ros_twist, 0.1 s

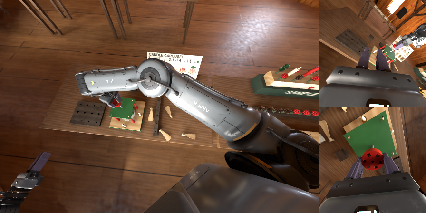R 590 39 250, 1 0 -100, -55 83 -1, 58. L 496 442 309, 73 -61 -31, -44 -76 47, 24. Base. Head -35 69. Camera 206 -32 873, 30 -21 -93, -57 -82 0

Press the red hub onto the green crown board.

right_twist: {linear: {x: -0.028, y: -0.014, z: -0.010}, angular: {x: 0.00, y: 0.00, z: 0.00}}
right_gripper: {position: 0.048}
left_twist: {linear: {x: 0.000, y: 0.000, z: 0.000}, angular: {x: 0.00, y: 0.00, z: 0.00}}
left_gripper: {position: 0.024}
cmd_vel: {linear: {x: 0.000, y: 0.000}, angular: {z: 0.00}}
head: {pan: 0.00, tilt: 0.00}
